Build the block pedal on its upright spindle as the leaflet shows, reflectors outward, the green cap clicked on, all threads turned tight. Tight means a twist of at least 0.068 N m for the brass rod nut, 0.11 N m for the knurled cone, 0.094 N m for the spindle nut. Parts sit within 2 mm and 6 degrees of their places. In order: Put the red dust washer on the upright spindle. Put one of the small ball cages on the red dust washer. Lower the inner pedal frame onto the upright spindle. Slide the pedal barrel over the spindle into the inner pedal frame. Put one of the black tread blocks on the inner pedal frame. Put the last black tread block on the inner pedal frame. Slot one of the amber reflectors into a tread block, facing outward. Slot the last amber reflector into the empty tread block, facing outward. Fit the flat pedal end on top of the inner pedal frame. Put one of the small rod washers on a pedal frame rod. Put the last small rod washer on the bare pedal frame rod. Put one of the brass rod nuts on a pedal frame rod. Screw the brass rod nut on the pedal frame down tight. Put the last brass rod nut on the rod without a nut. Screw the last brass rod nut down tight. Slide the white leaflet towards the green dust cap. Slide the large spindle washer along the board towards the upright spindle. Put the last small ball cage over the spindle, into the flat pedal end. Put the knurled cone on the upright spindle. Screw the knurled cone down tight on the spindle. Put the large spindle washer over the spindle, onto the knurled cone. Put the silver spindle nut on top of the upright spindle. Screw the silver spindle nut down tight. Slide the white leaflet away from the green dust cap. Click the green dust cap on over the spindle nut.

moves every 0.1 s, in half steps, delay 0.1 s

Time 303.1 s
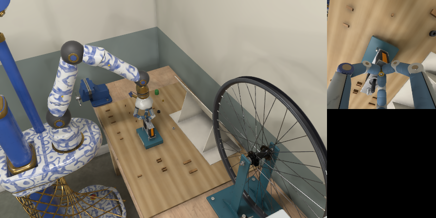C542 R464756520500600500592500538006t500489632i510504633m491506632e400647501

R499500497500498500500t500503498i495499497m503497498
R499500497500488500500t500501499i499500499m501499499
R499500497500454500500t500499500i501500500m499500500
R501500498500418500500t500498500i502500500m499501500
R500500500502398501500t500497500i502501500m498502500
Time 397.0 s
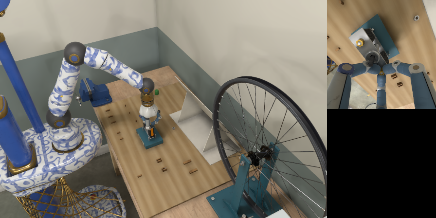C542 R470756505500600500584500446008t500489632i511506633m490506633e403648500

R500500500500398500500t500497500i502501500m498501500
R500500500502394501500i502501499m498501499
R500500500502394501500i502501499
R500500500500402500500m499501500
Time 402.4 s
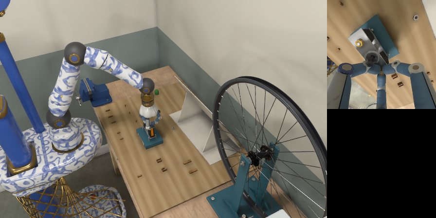C542 R470756505500600500580500440006t500489632i510505632m491506632e403648501

R500498500500488500500t500500499i501500500m500500499
R500500500500452500500t500499500i501500500m499501500
R500500500500416500500t500498500i501501500m498501500
R498500499500398500500t500497500i502501500
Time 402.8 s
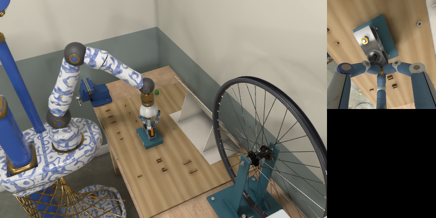C542 R470756505500600500592500460009t500488632i511506632m489506632e403648500

R499500502500394500500i501501499
R500500500500394500500i501500499m499501499
R500500500500402500500
R500500500500438500500
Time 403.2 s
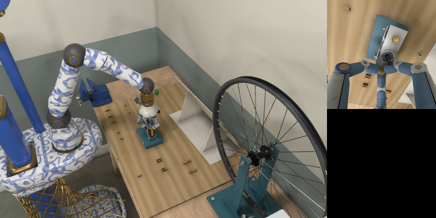C542 R470756505500600500591500542013t500485632i512507632m488507632e403648496

R500498500500476500500i501501501m499500501
R500500500m500500501
hold
hold
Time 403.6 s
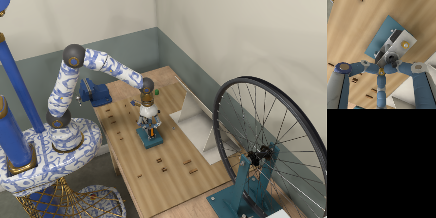C542 R470756505500600500586500551013t500485632i512507632m487507632e403648496

R500500500499504502500t500502501i499499501m502499500
R500500500499506502500t500504501i497498501m504498500
R500500500500506500500t500504501m504498500
R500500500500514500500t500505500i496498500m504497500
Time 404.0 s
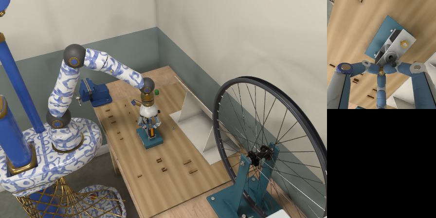C542 R470756505500600500587500549008t500488633i510506633m489506633e403648496

R500500500500546500500t500501499i499500499m501499499
R500500500500582500500t500502498i496498497m504498497
R500500500500600500500t500504496i494496495m506496494
R500500500498604499500t500505496i493496495m507495494
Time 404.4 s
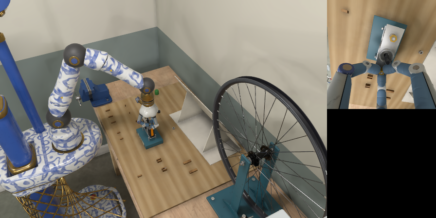C542 R470756505500600500599500510007t500489633i510506632m490506633e403648497

R500500500498604499500
R500500500500596500500m506496496
R500498500500562500500
hold
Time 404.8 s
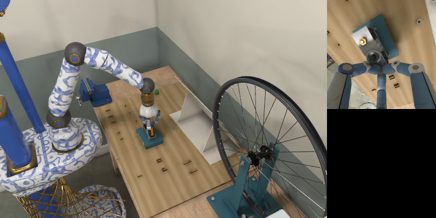C542 R470756505499600500582501443005t500489632i510505632m491506632e403648501

Rt500504498i494498497m504496497
Rt500503498i495499497m503497497
hold
hold
